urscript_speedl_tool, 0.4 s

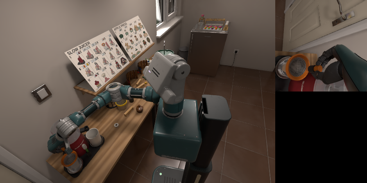R -504 691 397, -12 95 29, -92 0 -39, 13, tips 16 31 125, 24 58 125, 6 60 126, -10 43 56, -22 41 51. Base. Camera 1661, -7 63 77, 99 12 0

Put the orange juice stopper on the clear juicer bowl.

speedl(in_tool([0.004, 0.000, 0.013, 0.00, 0.00, 0.00]), a=5)
rq_move(254)
set_thumb([0.000, 0.000, 0.000])
set_index([0.000, 0.000, 0.000])
set_middle([0.000, 0.000, 0.000])
set_ring([0.000, 0.000, 0.000])
set_little([0.000, 0.000, 0.000])
set_base([0.000, 0.000, 0.000])
